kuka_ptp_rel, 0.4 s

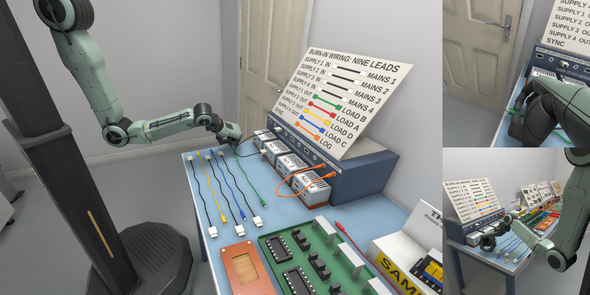R joints 51 0 107 27 -74 -7, 478 -283 25, 22 29 -93, 81 -59 0, 0, tips 23 43 129, 27 66 131, 9 52 80, -14 49 72. Torso joints 711. Base. Camera -209 -826 547, 64 55 -53, 63 -77 -4

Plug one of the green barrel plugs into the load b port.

PTP_REL {A1 -11.98, A2 0.13, A3 5.31, A4 -18.01, A5 2.09, A6 26.76}
GRIP(0.5)
SET_thumb({thumb_x 1.7, thumb_y 8.5, thumb_z -6.1})
SET_index({index_x 2.1, index_y -6.9, index_z -6.4})
SET_middle({middle_x 0.0, middle_y 0.6, middle_z -2.5})
SET_ring({ring_x 0.0, ring_y 1.0, ring_z -3.0})
